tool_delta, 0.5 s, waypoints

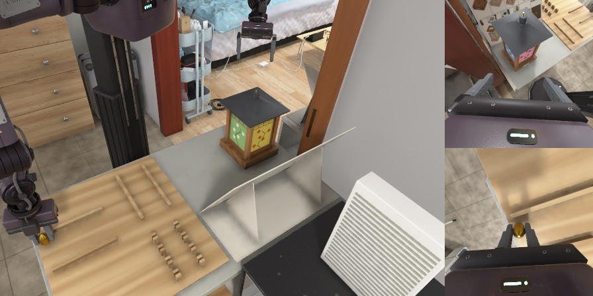R -439 779 482, 0 100 0, 94 0 35, 26. L 144 547 1107, -3 77 -64, -100 0 5, 110. Base. Camera 814, 3 67 74, 100 -4 0

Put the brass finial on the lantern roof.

R537635426499500441474 L499500500500500500500 B500500500
